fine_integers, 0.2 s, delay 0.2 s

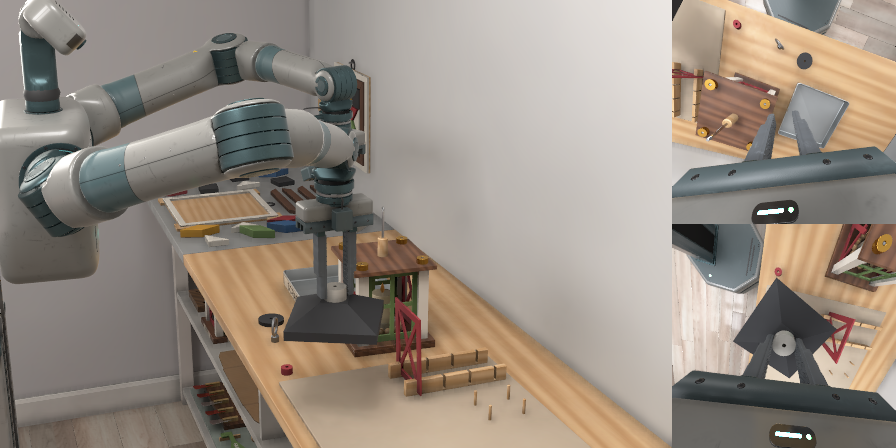R 531 -276 227, 0 0 -100, 99 14 0, 39. L 634 96 266, 0 0 -100, -49 87 0, 32. Base. Camera 89 -1940 918, 25 92 -31, 97 -26 -1
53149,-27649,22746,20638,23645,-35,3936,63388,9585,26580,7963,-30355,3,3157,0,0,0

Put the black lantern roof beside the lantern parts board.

51983,-29331,11732,21962,22468,-79,2937,69394,8760,25717,4877,-31077,-17,3157,-18,3,0
